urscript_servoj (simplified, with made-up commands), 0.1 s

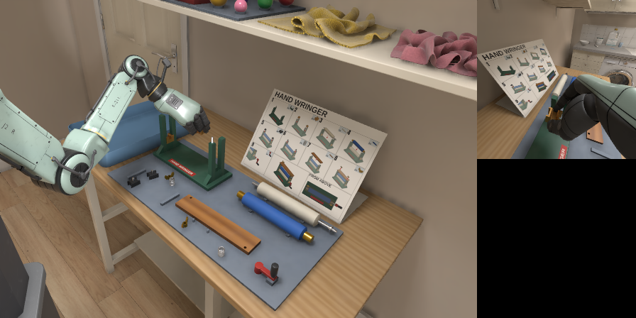R joints 38 25 94 -47 -100 104, 453 -502 195, 25 -45 -85, -85 -52 2, 8, tips 20 38 148, 21 76 149, 9 54 76, -13 51 67. Torso joints 727. Base. Camera -455 -267 713, 77 -32 -56, -34 -94 6
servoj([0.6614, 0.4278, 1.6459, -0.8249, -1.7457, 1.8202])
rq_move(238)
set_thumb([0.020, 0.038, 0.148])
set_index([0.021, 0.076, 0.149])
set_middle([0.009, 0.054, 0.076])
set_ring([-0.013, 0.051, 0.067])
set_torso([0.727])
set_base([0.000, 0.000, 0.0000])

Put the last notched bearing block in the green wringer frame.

servoj([0.7361, 0.4619, 1.6343, -0.7978, -1.7717, 1.8082])
rq_move(255)
set_thumb([0.021, 0.047, 0.146])
set_index([0.022, 0.067, 0.147])
set_middle([0.009, 0.054, 0.075])
set_ring([-0.013, 0.050, 0.068])
set_base([0.000, 0.000, -0.0001])
